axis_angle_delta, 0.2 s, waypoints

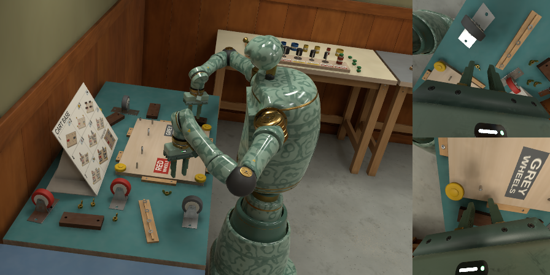R 369 -260 77, 0 0 -100, 92 39 0, 31. L 389 338 159, 0 0 -100, 87 49 0, 31. Base. Camera 336 1633 1073, -2 -86 -50, -99 -5 12

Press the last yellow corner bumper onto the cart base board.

right position: 0.1 -0.1 -0.1; rotation: 0.62 0.77 -0.12 0.1
left position: 0.1 -0.1 0.0; rotation: 0.76 0.65 -0.03 0.1
base: 2.2 -3.8 6.2
